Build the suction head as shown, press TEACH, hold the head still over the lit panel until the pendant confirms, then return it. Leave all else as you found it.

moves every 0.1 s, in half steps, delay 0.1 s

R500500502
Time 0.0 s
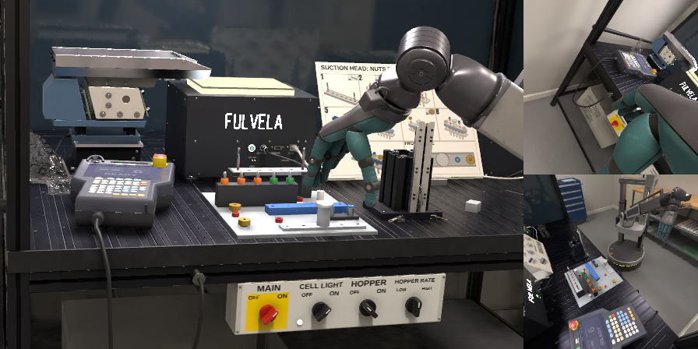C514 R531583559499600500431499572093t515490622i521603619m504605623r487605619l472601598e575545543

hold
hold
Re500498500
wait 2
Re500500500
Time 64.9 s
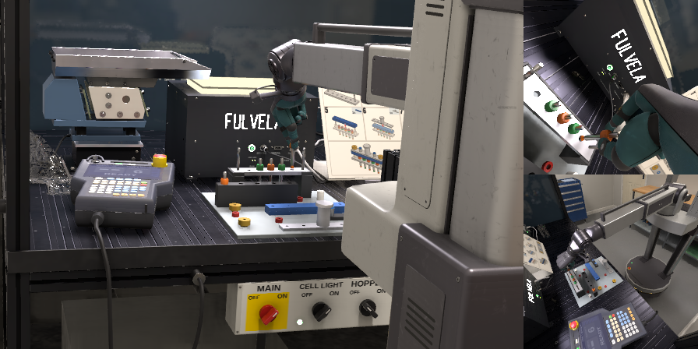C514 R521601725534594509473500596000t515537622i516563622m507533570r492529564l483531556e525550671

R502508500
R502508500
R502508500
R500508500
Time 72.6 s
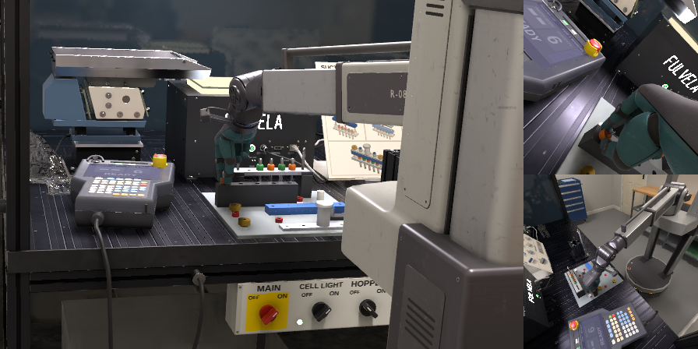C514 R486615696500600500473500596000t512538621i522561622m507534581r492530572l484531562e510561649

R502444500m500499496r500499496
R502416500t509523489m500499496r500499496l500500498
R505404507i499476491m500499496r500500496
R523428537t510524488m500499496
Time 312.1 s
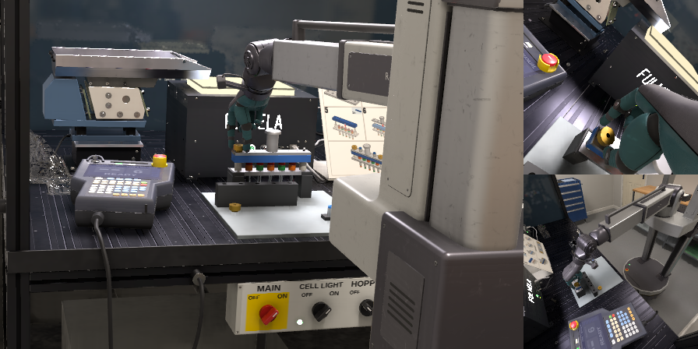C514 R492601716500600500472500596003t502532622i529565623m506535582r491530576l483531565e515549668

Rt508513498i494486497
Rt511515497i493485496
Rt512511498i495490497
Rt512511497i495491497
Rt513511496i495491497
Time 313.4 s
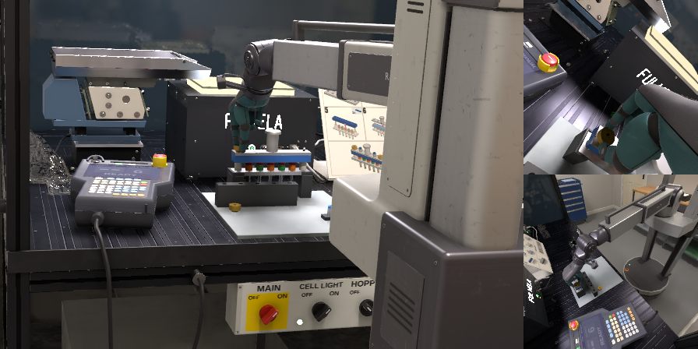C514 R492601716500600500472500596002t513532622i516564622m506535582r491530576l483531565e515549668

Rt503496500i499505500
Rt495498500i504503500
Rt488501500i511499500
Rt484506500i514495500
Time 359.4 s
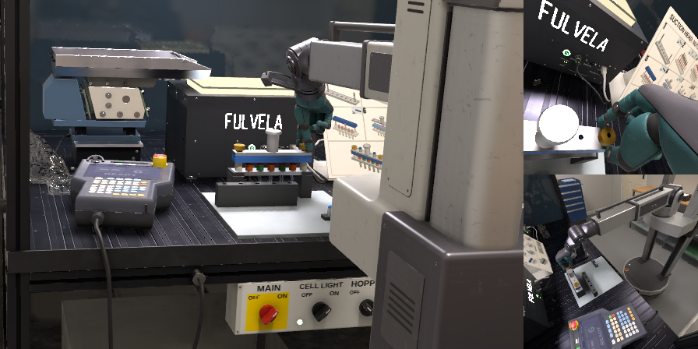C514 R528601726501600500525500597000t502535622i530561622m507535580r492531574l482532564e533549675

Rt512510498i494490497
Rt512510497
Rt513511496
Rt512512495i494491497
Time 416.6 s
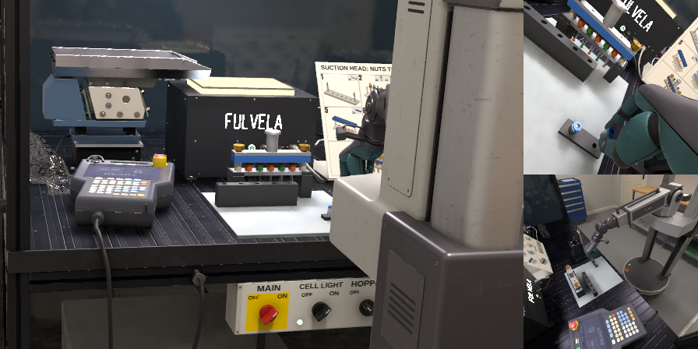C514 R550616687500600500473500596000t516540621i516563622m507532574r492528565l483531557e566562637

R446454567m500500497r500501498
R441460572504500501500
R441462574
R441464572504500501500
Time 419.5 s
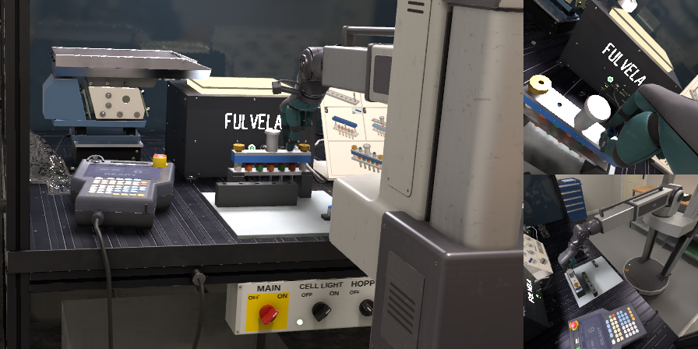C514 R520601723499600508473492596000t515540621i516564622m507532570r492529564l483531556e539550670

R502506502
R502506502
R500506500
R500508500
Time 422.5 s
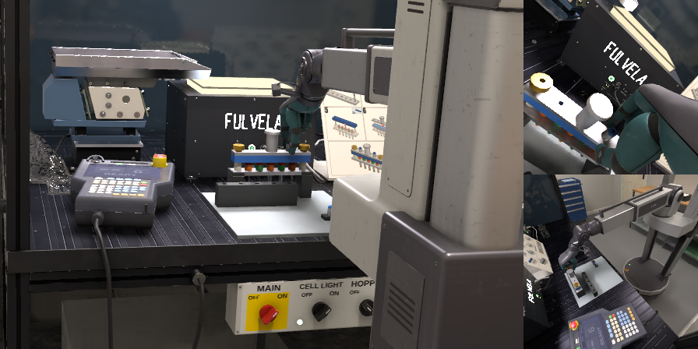C514 R520602723499600508473492596009t515528622i516569623m507535582r491531576l483531566e539551670

Rl500501502
Ri499500500m500501503
R502500500m500501503
Rl499501502
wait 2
R502474500
R502446498
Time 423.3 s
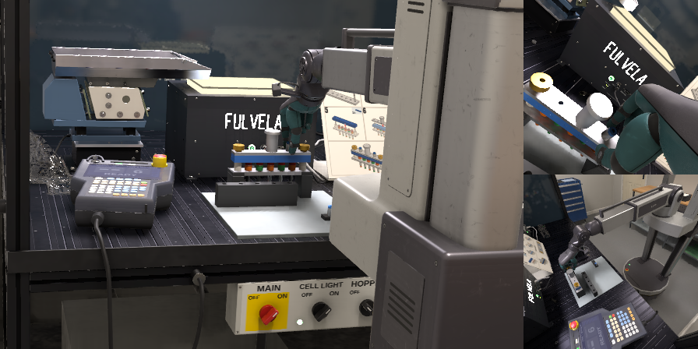C514 R520602723499600508473492596009t515528622i515568623m506536587r491532578l482532570e539551670

R505424493498500498500
R510426482499500496500
R523474456500500492500
R536528432500500488500
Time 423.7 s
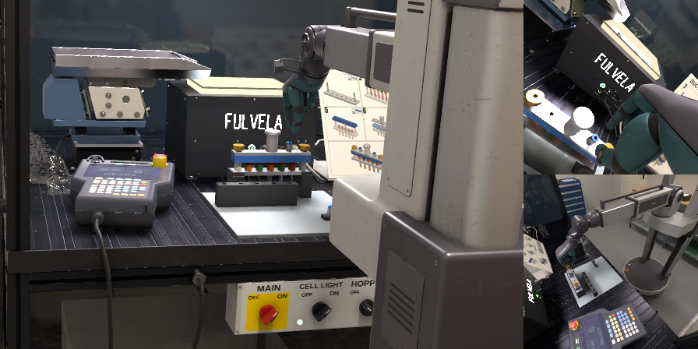C514 R521588721500600508473493596009t515528622i515568623m506536587r491532578l482532570e539539668

R542558419499502484500
R543562417499502484500
R540564418499500484500
R542562419497500483500
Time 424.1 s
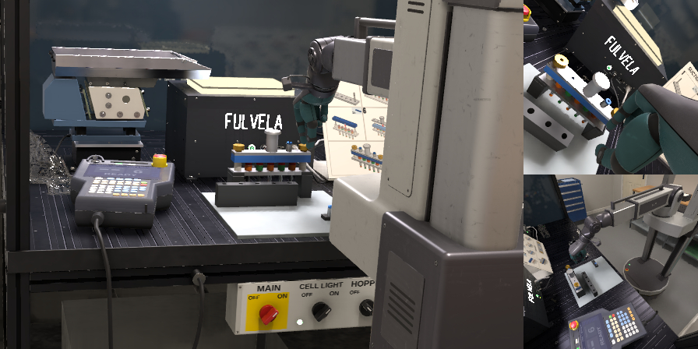C514 R529597705511599508473495596009t515528622i515568623m506536587r491532578l482532570e543546652

R542560421497502485500
R539556426499502485500
R529544443498500487500
R519530463498500491500
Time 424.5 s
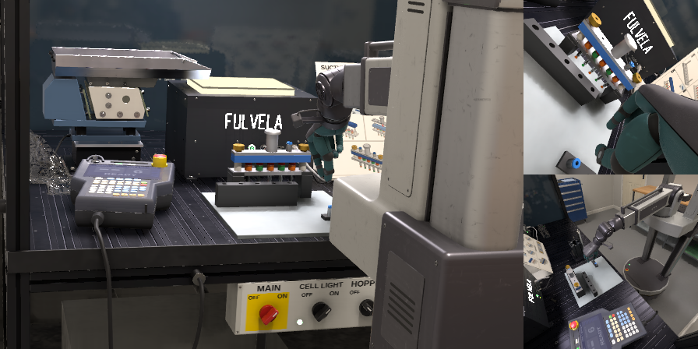C514 R538610688521597508473498596009t515528622i515568623m506536587r491532578l482532570e547556635

R510516482
hold
hold
hold
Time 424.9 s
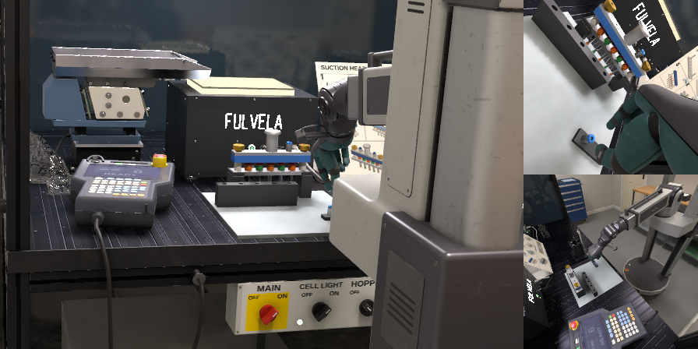C514 R541613682525597507473500596009t515528622i515568623m506536587r491532578l482532570e547559630

R502520502
R503538505
R503544505
R502540502
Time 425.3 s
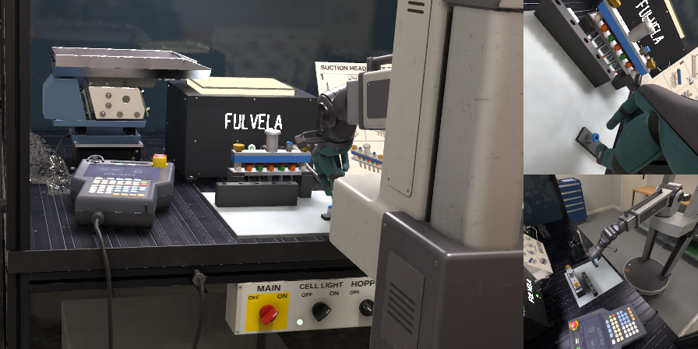C514 R541617682525597507473500596009t515528622i515568623m506536587r491532578l482532570e547562631

R502532500
R502520502
R502510502
hold
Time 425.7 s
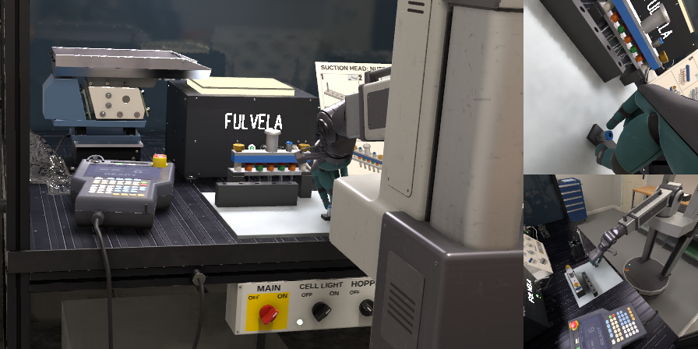C514 R541624682525597507473500596009t515528622i515568623m506536587r491532578l482532570e548568631

R500500500
Rt500502500
Rt500504500i500498500
hold
Rt500503500
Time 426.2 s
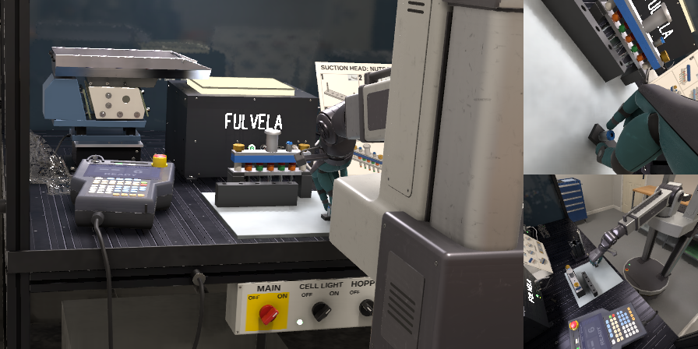C514 R541625682525597507473500596007t515530622i515567623m506536587r491532578l482532570e547568631

Rt499503501i500498500
Ri500498500
Rt500504500i501497500
Rt500505500i500496500
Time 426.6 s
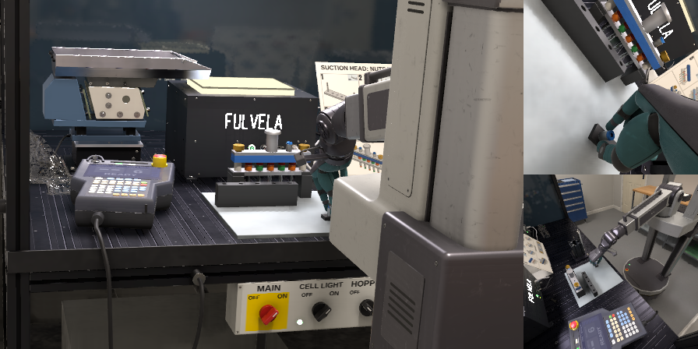C514 R541625682525597507473500596002t515533622i515565623m506536587r491532578l482532570e547568631

Ri500495499
Rt500504500i500495499
Rt501503498i501497499
Rt501508496i501492498m500499497r500499497l501500498
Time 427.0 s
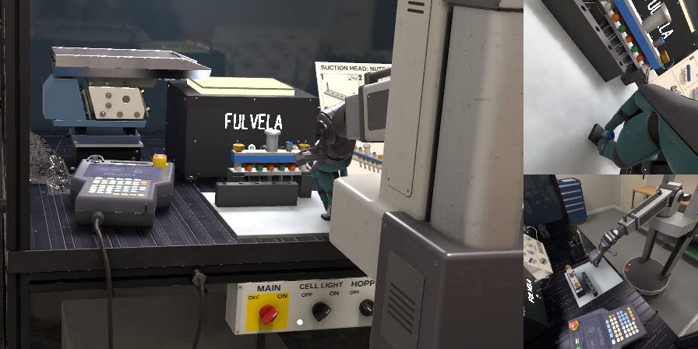C514 R541624682525597507473500596000t515536623i516562622m506536587r491532578l482532570e547568631

Rt502513494i502487497m500498496r500499496l502499496
Rm500498496r500499496
Rm500498496r500499496l502499496
Rm501498496r500499496l501499496
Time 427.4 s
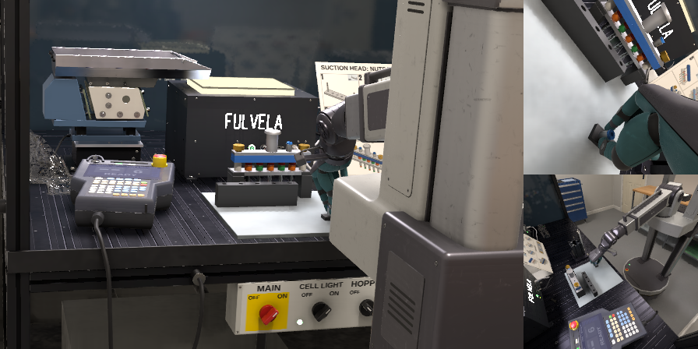C514 R541625682525597507473500596000t515537621i516561622m506534583r492531575l483531566e547568631

Rt501513495m501499496r500499496l501499496
Rm500499496r500499496l501499496
Rm500499496r500499496
R500488502m500499496r500499496l500500498
R499464504m500499496r500499496
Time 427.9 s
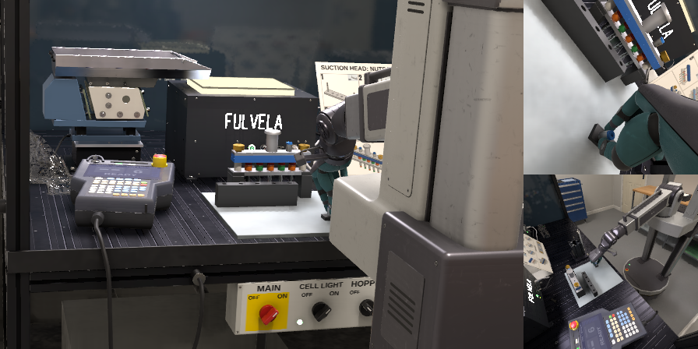C514 R541625682525597507473500596000t515537621i516561622m507533577r492529570l484530560e547568631

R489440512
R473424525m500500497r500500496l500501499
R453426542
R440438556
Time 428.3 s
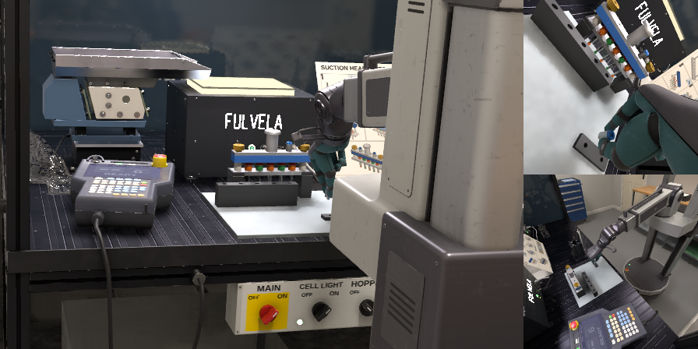C514 R538613685525597507473500596000t515537621i516560622m507532573r492528567l483530559e545559633

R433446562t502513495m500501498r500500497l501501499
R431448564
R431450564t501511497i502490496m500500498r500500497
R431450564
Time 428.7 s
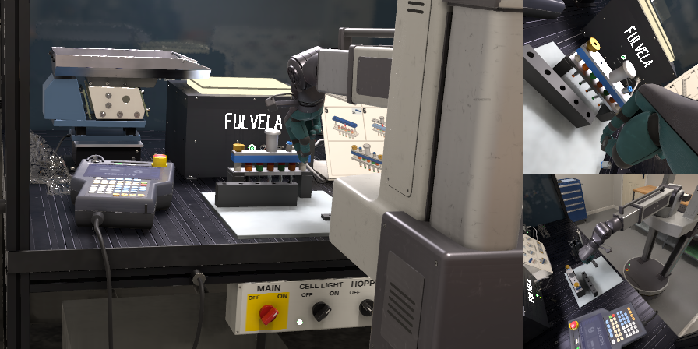C514 R524601697525597506473501596000t516543619i517554621m507533571r492529565l483531557e533549646

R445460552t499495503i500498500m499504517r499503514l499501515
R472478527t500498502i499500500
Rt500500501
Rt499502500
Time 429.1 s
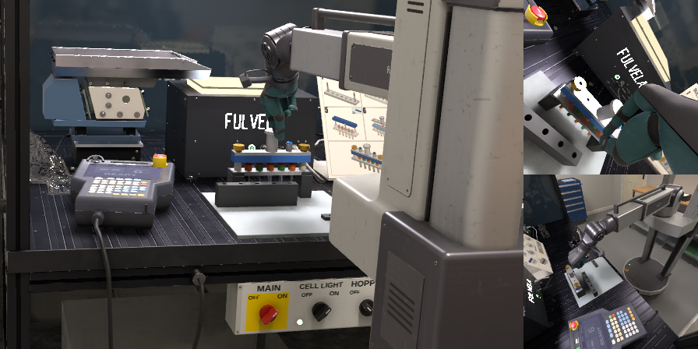C514 R513593707525597506473501596000t516541622i517554621m506535581r492530575l482531567e522542656

R502500502500500500500t499503499i500498500m500500502r500500499l500501501
Rt499498499i500501500
Rt499491500i499508502r500500499
Rt499487500i498513502
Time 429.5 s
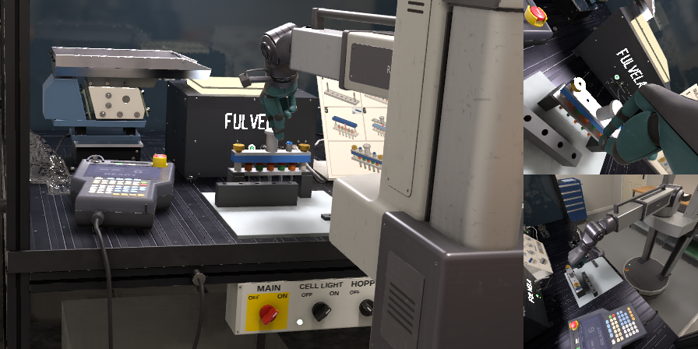C514 R513593707525597506473501596000t516541622i517555621m506536585r491532578l482532570e522542656

Rt499488500
Rt500493500
hold
Ri500501500
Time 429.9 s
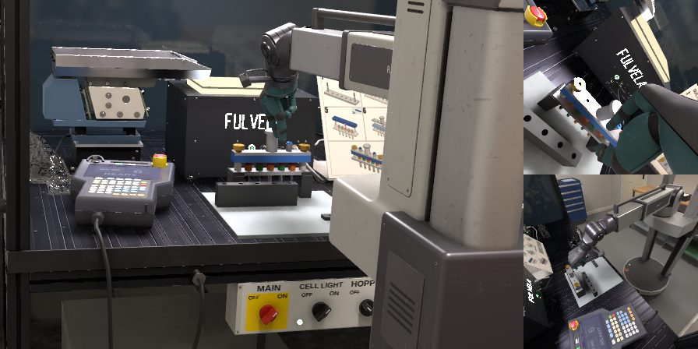C514 R513593707525597506473501596008t515528622i515567623m506536586r491532578l482532570e522542656

hold
hold
R502496500
R502482500
R502468500
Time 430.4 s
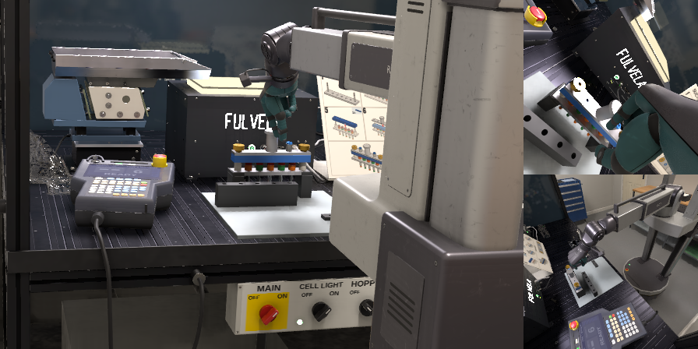C514 R513592707525597506473501596010t515527622i515568623m506536586r491532578l482532570e522542656

R502464500
R502472500
R500484502
R500494502
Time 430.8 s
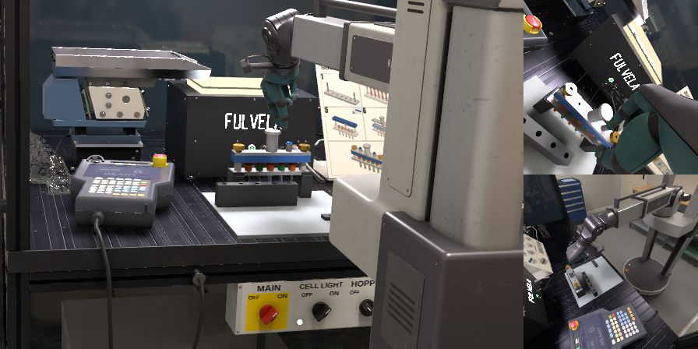C514 R513585707525597507473501596010t515527622i515568623m506536586r491532578l482532570e522536656

hold
hold
R510506500503508505500t500502500i500498500
R518512500507516507500t501504499i501495499r500499499
R527516499510524512500t501509498i501490499m501499497r500499496l501500498
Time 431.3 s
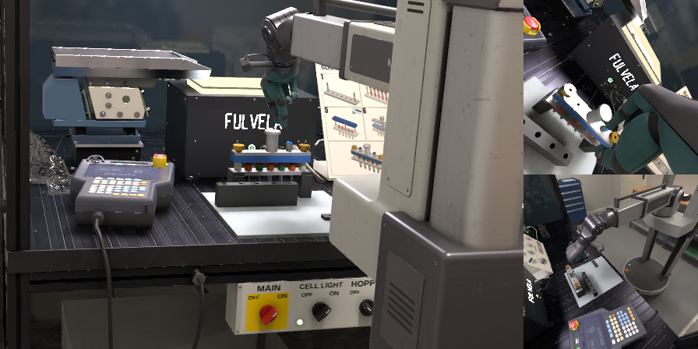C514 R513585707524597507475500597009t515527622i515567623m506536586r491532578l482532570e523536656

R531518498511530514500t500502500i500499500m500501500r500500499l500500501
R533520496513532515500t500504499i500497500m500500499r500499499l501500500
R533522496513532515500t499496501i499505501m500501502r500500501l500500502
R533522496513532515500
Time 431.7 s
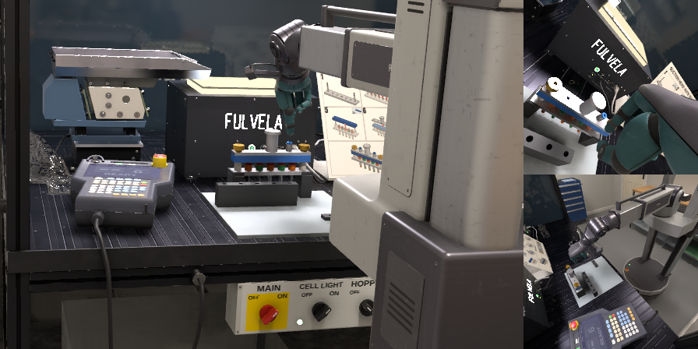C514 R519589706516598510495490599001t516533621i516562622m506536585r491531577l482532570e526541652

R533522496513532515500
R533522496513534515500
R531520496513534515500
R531522496514532513500
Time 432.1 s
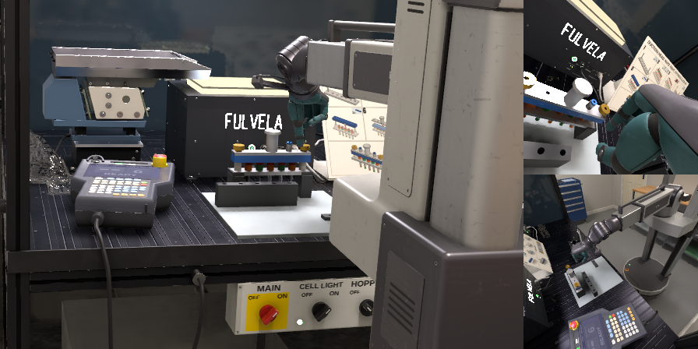C514 R526594706508598517521481596006t515530622i515565623m506536587r491531578l482532570e530547647

R531522496514532513500
R533522496511532514500
R533522496511532514500
R531522496513532515500
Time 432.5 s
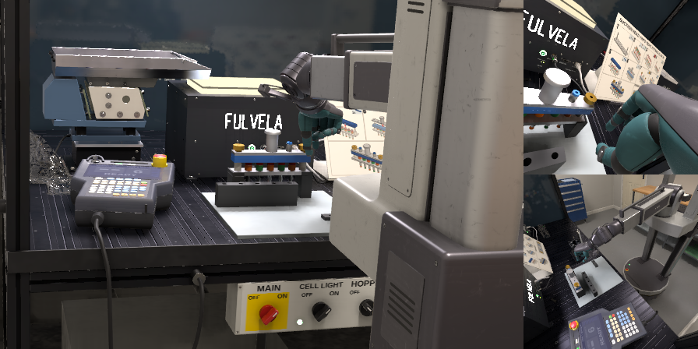C514 R532598705503597525545476586007t515529622i515566623m506536587r491531578l482532570e532553644

R531522496513534515500
R531522496513534515500
R531522496513532515500
R531522496513532515500
